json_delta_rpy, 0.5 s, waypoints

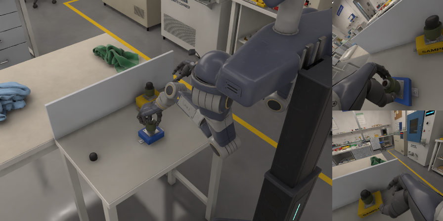R 604 -105 174, 42 58 -70, 81 -59 0, 29, tips 15 16 124, 15 77 125, 7 44 74, -10 40 66, -22 39 59. L 496 127 85, 0 0 -100, -81 -58 0, 40, tips 16 -19 124, 24 -74 125, 6 -74 125, -10 -41 57, -22 -41 52. Base. Camera -431 804 1119, 59 -49 -64, -64 -77 0

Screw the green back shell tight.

{"right": {"position": {"x": 0.2, "y": 0.3, "z": -0.1}, "thumb": {"thumb_x": -0.2, "thumb_y": -0.2, "thumb_z": 0.0}, "index": {"index_x": -0.1, "index_y": 0.2, "index_z": 0.0}, "middle": {"middle_x": 0.0, "middle_y": 0.0, "middle_z": 0.1}, "ring": {"ring_x": 0.0, "ring_y": 0.1, "ring_z": 0.0}, "little": {"little_x": 0.2, "little_y": 0.0, "little_z": 0.0}}, "left": {"position": {"x": -0.9, "y": 1.0, "z": -0.7}, "rotation": {"roll": -0.3, "pitch": -0.2, "yaw": -55.9}, "grip": 0.26, "thumb": {"thumb_x": 0.1, "thumb_y": -23.1, "thumb_z": -6.0}, "index": {"index_x": -1.1, "index_y": 12.0, "index_z": -2.3}, "middle": {"middle_x": -0.4, "middle_y": 12.3, "middle_z": -3.4}, "ring": {"ring_x": 0.1, "ring_y": -0.7, "ring_z": -1.3}, "little": {"little_x": 0.2, "little_y": -0.7, "little_z": -1.4}}}
